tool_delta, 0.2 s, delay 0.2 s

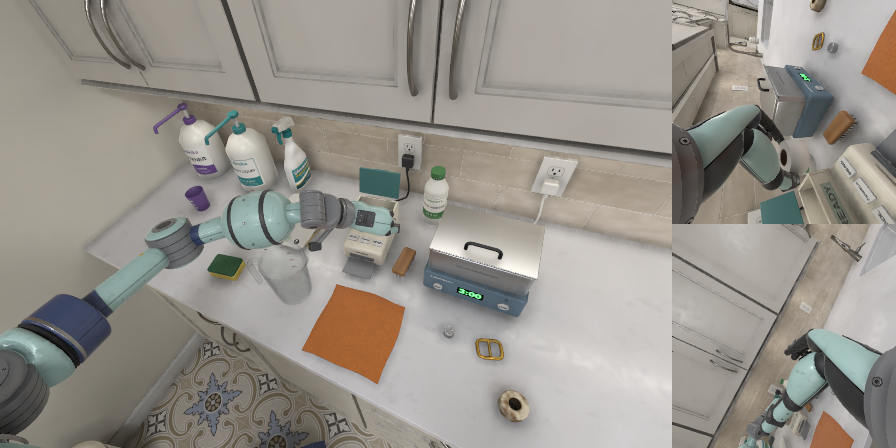R 4 326 -36, -22 -6 97, 97 10 23, 96, tips 15 -12 123, 21 106 124, 4 106 125, -13 107 122. L 32 590 531, 29 70 66, -91 -1 40, 31, tips 15 -13 124, 15 -73 125, 6 -45 63, -10 -43 56. Camera 1680, -11 73 67, 99 15 0

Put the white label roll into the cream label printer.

R500500500 L452552556496509496485t501485498i502515497m500500500r500500500
